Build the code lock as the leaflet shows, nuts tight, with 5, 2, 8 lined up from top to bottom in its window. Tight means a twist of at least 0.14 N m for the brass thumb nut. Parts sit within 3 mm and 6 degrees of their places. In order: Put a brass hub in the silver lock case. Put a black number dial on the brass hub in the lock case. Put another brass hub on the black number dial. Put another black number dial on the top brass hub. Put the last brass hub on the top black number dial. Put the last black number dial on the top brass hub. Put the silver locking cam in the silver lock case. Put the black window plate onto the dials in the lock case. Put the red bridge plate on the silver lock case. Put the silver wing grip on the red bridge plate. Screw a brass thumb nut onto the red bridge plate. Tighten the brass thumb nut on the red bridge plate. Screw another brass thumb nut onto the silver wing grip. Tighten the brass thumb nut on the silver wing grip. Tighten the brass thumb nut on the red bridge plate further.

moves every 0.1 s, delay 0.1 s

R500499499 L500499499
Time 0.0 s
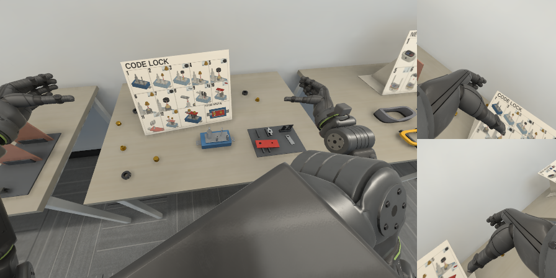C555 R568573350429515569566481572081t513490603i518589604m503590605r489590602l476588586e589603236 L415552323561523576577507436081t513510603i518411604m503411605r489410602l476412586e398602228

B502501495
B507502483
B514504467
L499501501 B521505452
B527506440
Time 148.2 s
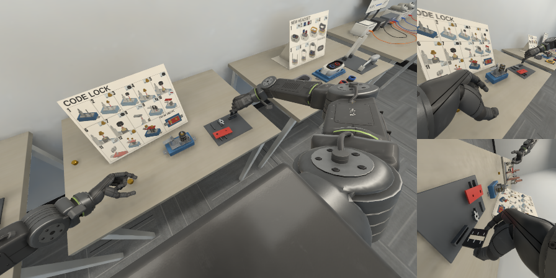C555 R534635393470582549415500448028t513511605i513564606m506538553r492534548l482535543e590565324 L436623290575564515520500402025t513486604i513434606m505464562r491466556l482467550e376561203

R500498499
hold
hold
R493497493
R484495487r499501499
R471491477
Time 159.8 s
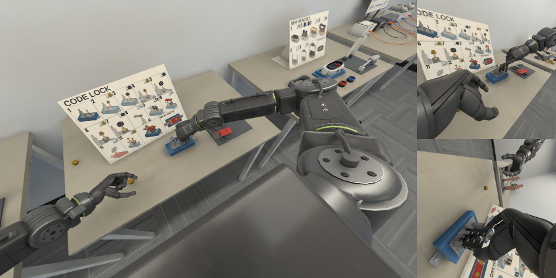C555 R472629347470582549416502446028t513510605i513563605m506538553r491536547l482535543e574568334 L436624290575564515520500402025t513486604i513434606m505464562r491466556l482467550e377561203

hold
R501508499
R501515499500501501500
R501518499
R501514499
R501509499
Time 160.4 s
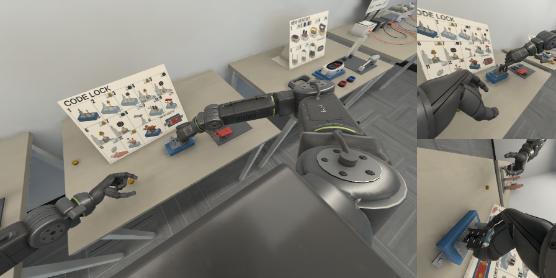C555 R472634347470582549415501447028t513510605i513563605m506538553r491536547l482535543e573571333 L436624290575564515520500402025t513486604i513434606m505464562r491466556l482467550e377561203

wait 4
Rt501509500i501492499
Rt501500500i500499500
Rt500499500i500501500
Rt500499500i500502500
Rt500498500i500502500
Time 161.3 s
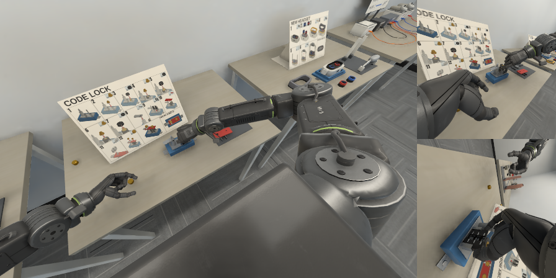C555 R472635347470581549415501447031t512508605i513565605m506538553r491536547l482535543e573572333 L436624290575564515520500402025t513486604i513434606m505464562r491466556l482467550e377561203

Rt500498500i500503500
Rt500496500i500506500m500499503r500499503l500500501
Rt500498500m500498506l500498505
Rt500500499m500498506r500499506
Rt500501500m500500506l500499502
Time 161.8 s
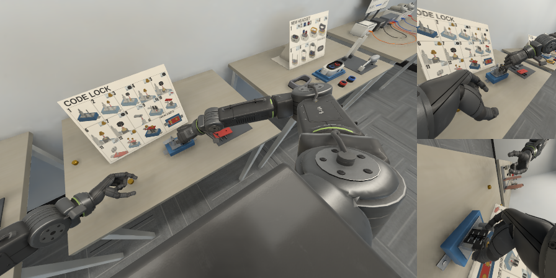C555 R472635347470582549415501447036t512505605i513571605m506536558r491535550l481533547e573572333 L436624290575564515520500402025t513486604i513434606m505464562r491466556l482467550e377561203

Rt500501500l501500501
Rr500500502l501500501
Rm500500501l501499502
Rr500500502l500500501
Rm500500501l500500501
Rl500500501
R501499500r500499501
R501493500
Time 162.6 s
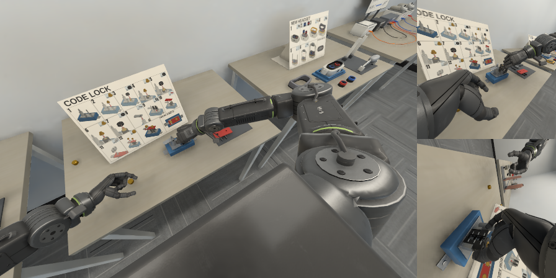C555 R472635347470581549415501447036t512506605i513572605m506537562r491534555l482532550e573572333 L436624290575564515520500402025t513486604i513434606m505464562r491466556l482467550e377561203

R501485500
R500474499
R500468499
R500469499
R500476499
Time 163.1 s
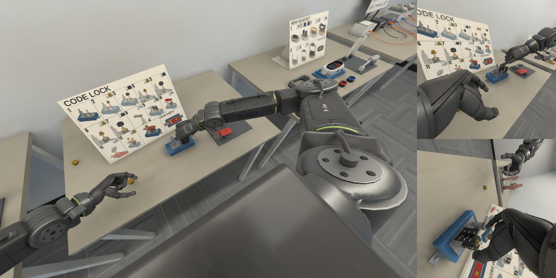C555 R472626347470581550415501447036t512506605i513572605m506537562r491534556l482532550e575568334 L436624290575564515520500402025t513486604i513434606m505464562r491466556l482467550e377561203

R501485499
hold
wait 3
Ri500501500
Rt500496501i501506501m499500510
Rt500490500i504510501m498508527
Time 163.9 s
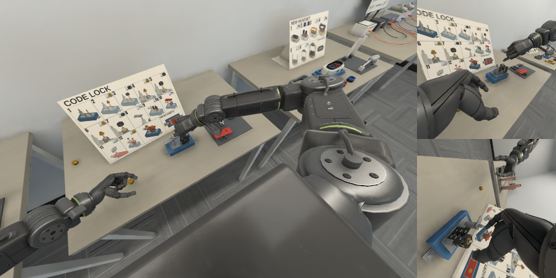C555 R472623347470581549415501447036t512506605i513572605m506537563r491534556l482532550e575566334 L436624290575564515520500402025t513486604i513434606m505464562r491466556l482467550e377561203

Rt500486499i505514499m499532540
Rt500487498i506511498m500551532
Ri504507498m501540516
Rm502524502
Rm501510499
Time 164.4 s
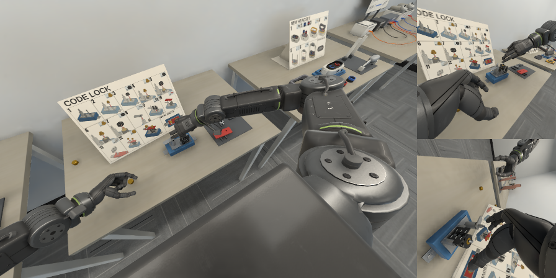C555 R472623347470581549415501447081t512490603i520588604m505582606r491534556l482532550e575566334 L436624290575564515520500402025t513486604i513434606m505464562r491466556l482467550e377561203

hold
R503500500499503500500t500505501i500491501m500493500
R507502502497507501500t500511501i500485501m500488500
R513504504494514502500t500513501i500486501m500488500
R520506508491521503500t500513500i500488500m500488500
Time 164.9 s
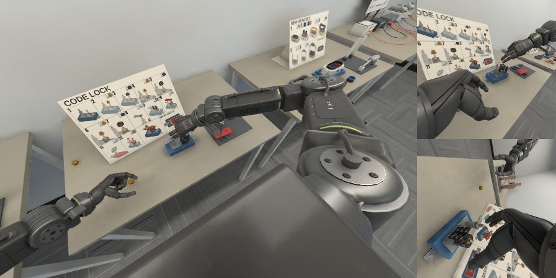C555 R473623348472582549413500450069t512497604i520578605m505579605r491534556l482532550e577567333 L436624290575564515520500402025t513486604i513434606m505464562r491466556l482467550e377561203

R526508510489527503500t500511500i500495500m500495500
R530510512488530504500t500506500i500496500m500495500
R532511513487532504500t500503500m500499500
R533511514487533504500t501507500i500496500m500496500r500500499l501501499
R533511514487534504500t500501500i500499500m500499500l501501500
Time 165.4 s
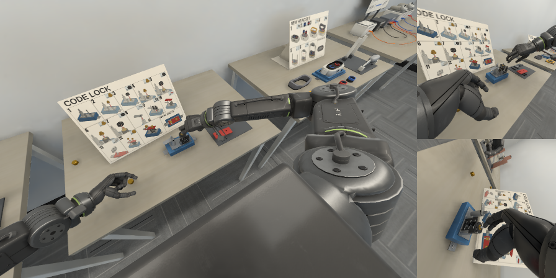C555 R484627352486589543401490488049t512509604i520569605m505571605r491534556l482532550e585570327 L436624290575564515520500402025t513486604i513434606m505464562r491466556l482467550e377561203

R533510514487534504500t500506500i500497500m500496500
R533510513487534504500t500498500i500501500m500499500l500500501
R533511514487534504500
R533511514487534504500
R534511514487534504500e509495494
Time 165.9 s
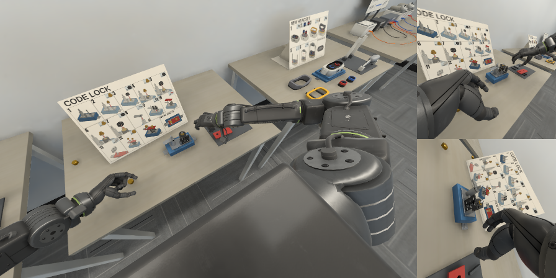C555 R498632358498596529408487536045t513511604i520568605m505568605r491534555l482533550e591571322 L436624290575564515520500402025t513486604i513434606m505464562r491466556l482467550e377561203

R534511514487534504500r500500501
R534511514486534504500
R533511514487533504500
R532510513487531504500
R527509511490527503500
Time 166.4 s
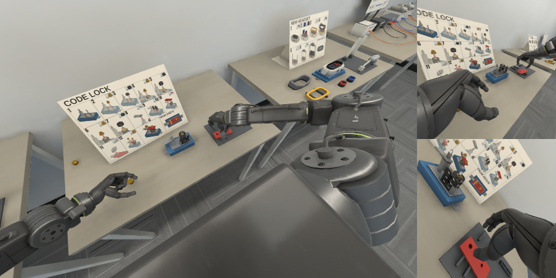C555 R512637363502599510436493576046t513510604i520568605m505568605r491533556l482533550e594569320 L436624290575564515520500402025t513486604i513434606m505464562r491466556l482467550e376561203

R521506508492521502500
R513504505495513501500
hold
R503500501499503500500
hold
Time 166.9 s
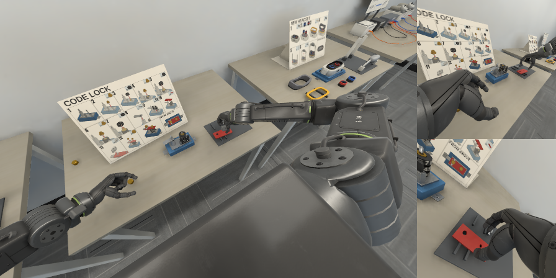C555 R518639366500600500455500590046t513510604i520568605m505568605r491533556l482533550e595568319 L436624290575564515520500402025t513486604i513434606m505464562r491466556l482467550e376561203

hold
hold
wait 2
R497507497
R494515495
R492521494500499500500
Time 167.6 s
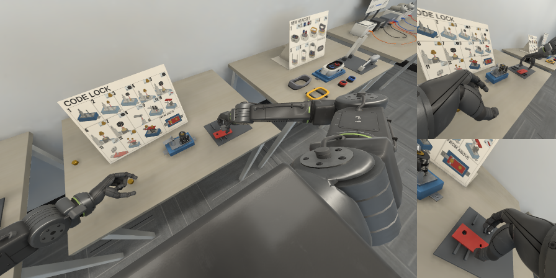C555 R518641365500600500456500590046t513510604i520568605m505568605r491533556l482533550e594569319 L436624290575564515520500402025t513486604i513434606m505464562r491466556l482467550e376561203

R493521495
R496519497
R498516498
R500511498
hold
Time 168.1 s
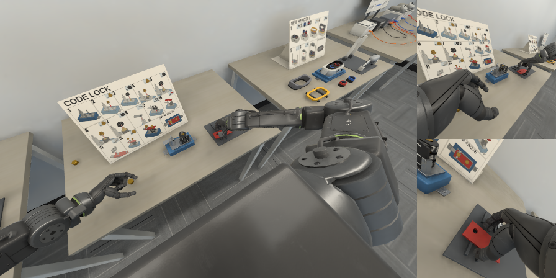C555 R516649364500600500455500590046t513510604i520568605m505568605r491533556l482533550e592574320 L436624290575564515520500402025t513486604i513434606m505464562r491466556l482467550e377561203

hold
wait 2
Rt500505500i500495500m500495500
hold
Rt500505500i500495500m500495500
Rt500504500i500495500m500495500
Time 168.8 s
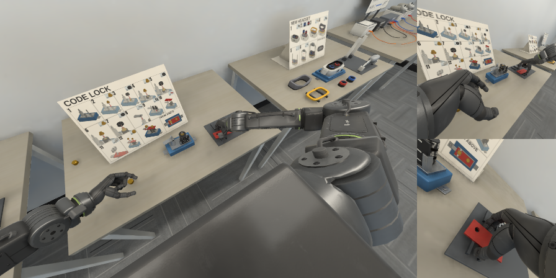C555 R516649364500600500455500590038t513514604i520564605m505564605r491533556l482533550e592574320 L436624290575564515520500402025t513486604i513434606m505464562r491466556l482467550e376561203

Rt500504500i500494500m500495500
Rt500501500i500499500m500499500
Rt500510498i499496499m500497498r500500499l500500499
Rt501519496i499493498m500493497r500500497l500500498
Rt502525493i499489497m500489496l501500498
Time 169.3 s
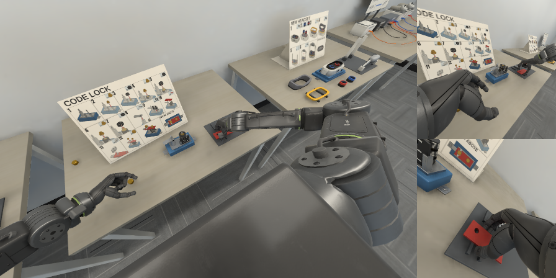C555 R516649364500600500455500590034t513516604i520562605m505562605r491533555l482533549e592574320 L436624290575564515520500402025t513486604i513434606m505464562r491466556l482467550e376561203

Rt502523494l501500498
Rt502523494i499487498m499488497r500500498l501501498
Rr500500498
Rr500500498l500500498
hold
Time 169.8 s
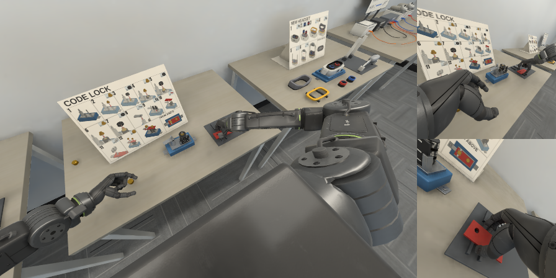C555 R516649364500600500455500590033t513516604i520561606m505561605r492533551l482534546e592574320 L436624290575564515520500402025t513486604i513434606m505464562r491466556l482467550e376561203

Rt502524493r500500498l500500498
hold
R500498499
R500492499i498488496r500501498l500501498
R500485499
R500478500
R500477500
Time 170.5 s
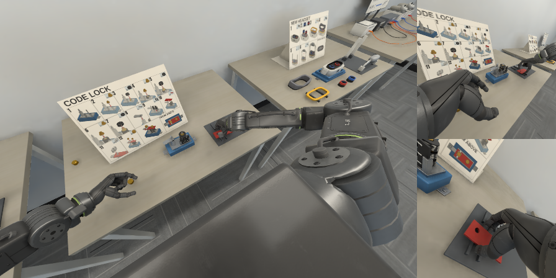C555 R516647364500600500455500589033t513516604i519561605m505562605r492534548l482535543e592573320 L436624290575564515520500402025t513486604i513434606m505464562r491466556l482467550e376561203

R500482499m500488496r500501499
hold
R501495499
hold
hold
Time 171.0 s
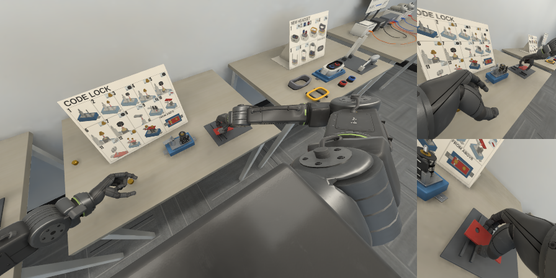C555 R516641364500600500455500590032t513516604i519561605m505562605r492535547l482535543e593571320 L436624290575564515520500402025t513486604i513434606m505464562r491466556l482467550e376561203

R500499499
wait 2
R492495497
R482489493
R467481489501498499500
R456475484e474513516
